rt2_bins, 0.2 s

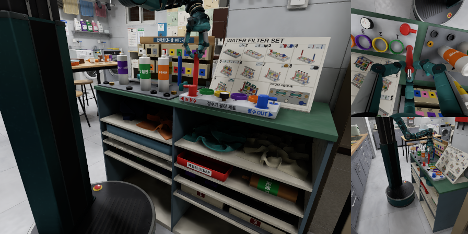R 417 242 947, 0 1 -100, -63 77 1, 17, tips 0 -17 151, 15 9 151, -14 8 151. Base. Camera 384 -621 983, -6 94 -35, 100 7 2

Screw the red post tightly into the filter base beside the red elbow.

0 128 127 128 127 128 123 225 128 124 129 133 131 130 123 131 130 128 128 128
